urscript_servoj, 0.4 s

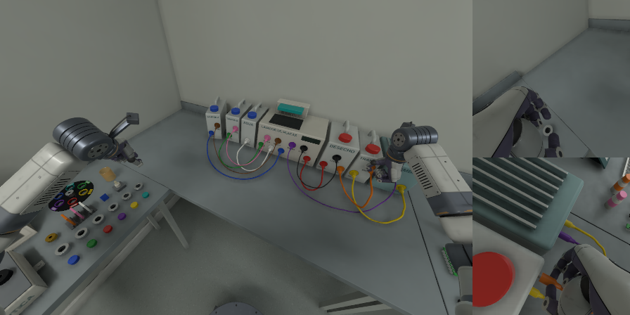R joints 36 54 -14 79 44 -102 121, 565 -543 93, 44 33 -84, -40 -76 -51, 0, tips 17 37 105, 18 60 108, 6 45 63, -10 43 56, -22 42 51. L joints 38 60 -24 123 42 -97 82, 529 341 197, 19 -22 -96, -74 -67 0, 13, tips 17 -28 107, 17 -67 108, 7 -44 74, -10 -40 66, -21 -39 60. Torso joints 713. Base. Head 0 43. Camera 131 1 581, 73 0 -68, 0 -100 0
servoj([0.6332, 0.9476, -0.2373, 1.3806, 0.7662, -1.7839, 2.1097]) # right
rq_move(254) # right
set_thumb([0.017, 0.037, 0.105]) # right
set_index([0.018, 0.060, 0.108]) # right
set_middle([0.006, 0.045, 0.063]) # right
set_ring([-0.010, 0.043, 0.056]) # right
set_little([-0.022, 0.042, 0.051]) # right
servoj([0.6638, 1.0500, -0.4128, 2.1495, 0.7384, -1.6982, 1.4361]) # left
rq_move(221) # left
set_thumb([0.017, -0.028, 0.107]) # left
set_index([0.017, -0.067, 0.108]) # left
set_middle([0.007, -0.044, 0.074]) # left
set_ring([-0.010, -0.040, 0.066]) # left
set_little([-0.021, -0.039, 0.060]) # left
set_torso([0.713])
set_base([0.000, 0.000, 0.0000])
set_head([-0.0003, 0.7497])

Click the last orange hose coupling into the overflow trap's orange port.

servoj([0.6231, 0.9239, -0.1261, 1.2776, 0.8903, -1.7380, 2.0822]) # right
rq_move(255) # right
set_thumb([0.022, 0.064, 0.084]) # right
set_index([0.026, 0.029, 0.083]) # right
set_little([-0.022, 0.042, 0.050]) # right
servoj([0.6699, 1.0426, -0.4196, 2.1412, 0.7335, -1.6995, 1.4322]) # left
rq_move(220) # left
set_thumb([0.017, -0.027, 0.106]) # left
